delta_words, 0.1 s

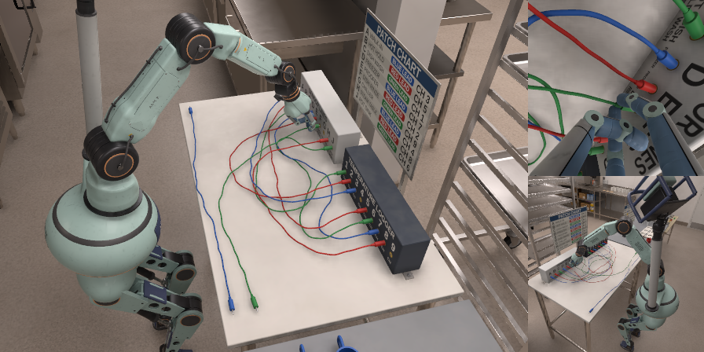R 156 983 1300, 41 90 11, 88 -43 22, 17, tips 0 29 103, 10 4 148, -10 3 148. Base. Camera 1037, 0 68 73, 100 0 0

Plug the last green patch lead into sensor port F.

R down 1 close 16t500500499i489497495m516495493 B500500500
